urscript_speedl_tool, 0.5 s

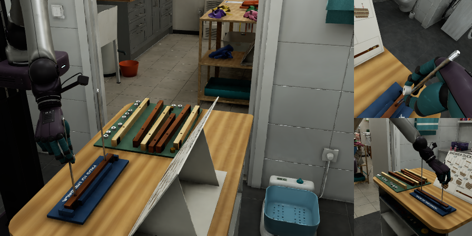R -289 521 835, 23 97 2, 7 0 -100, 7, tips 16 36 124, 25 61 126, 6 55 123, -10 43 56, -22 42 51. Base. Camera 689, 0 44 90, 100 0 0

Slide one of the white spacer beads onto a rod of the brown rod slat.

speedl(in_tool([-0.039, -0.001, 0.168, 0.00, 0.00, 0.00]), a=5)
rq_move(255)
set_thumb([0.000, 0.000, 0.000])
set_index([0.000, 0.000, 0.000])
set_middle([0.000, 0.000, 0.000])
set_ring([0.000, 0.000, 0.000])
set_little([0.000, 0.000, 0.000])
set_base([0.000, 0.000, 0.000])
